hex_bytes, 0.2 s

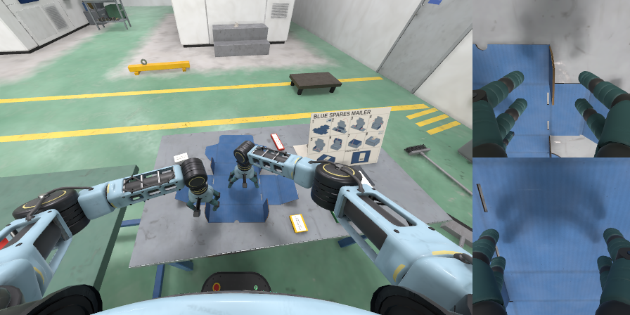R 34 659 393, 0 100 0, -100 0 0, 112, tips 19 -66 131, 19 66 131, -19 66 131, -19 -66 131. L -123 603 260, 0 100 0, -100 0 0, 59, tips 19 38 131, 19 -38 131, -19 -38 131, -19 38 131. Base. Head 0 50. Camera 705, 0 77 64, 100 0 0

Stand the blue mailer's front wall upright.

7FF7FD8D78008008000008008008008008008008008008008008008007FF7FA8BA800800800760800800800800800800800800800800800800800800800800800
